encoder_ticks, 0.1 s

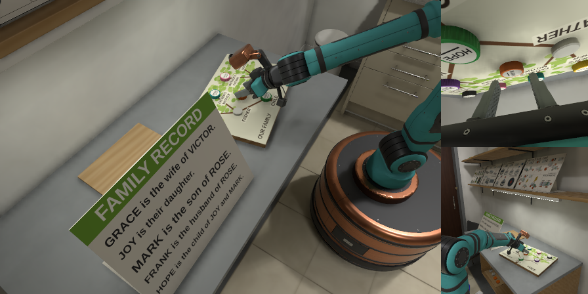R joints 1 -7 120 -47 33 65, 695 -99 56, 61 -41 -68, 56 83 0, 49. Base. Camera 782 695 763, 0 -61 -79, -100 3 -2
2058,1971,3416,1512,2427,2793,49,0,0,2048

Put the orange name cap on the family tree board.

2097,1957,3412,1701,2364,2521,49,0,0,2048
